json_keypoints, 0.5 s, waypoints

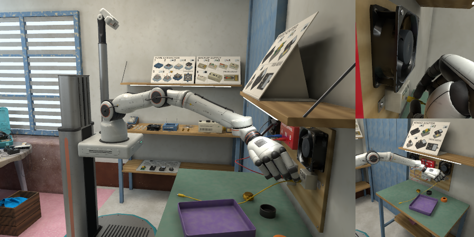R 892 -509 954, 55 -30 -78, -4 -94 34, 0, tips 24 60 154, 25 85 157, 9 64 89, -14 61 79, -31 59 72. Base. Camera 605 -1298 1297, -13 98 -18, 99 13 1
{"arm": {"points": [825.9, -472.9, 1046.9, 892.6, -499.8, 950.3, 891.8, -518.6, 957.0], "thumb": [24.0, 59.7, 154.0], "index": [25.1, 85.3, 156.7], "middle": [9.4, 63.9, 88.8], "ring": [-14.5, 61.2, 79.2], "little": [-31.4, 59.5, 72.1]}, "base": [0.0, 0.0, 0.000]}

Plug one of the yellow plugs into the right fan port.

{"arm": {"points": [833.3, -470.4, 1048.1, 900.3, -497.6, 951.9, 899.5, -516.4, 958.7], "thumb": [27.9, 79.8, 141.7], "index": [30.1, 63.2, 144.7], "middle": [9.4, 63.9, 88.9], "ring": [-14.7, 61.2, 78.7], "little": [-30.7, 59.5, 72.5]}, "base": [0.1, -0.2, 0.001]}
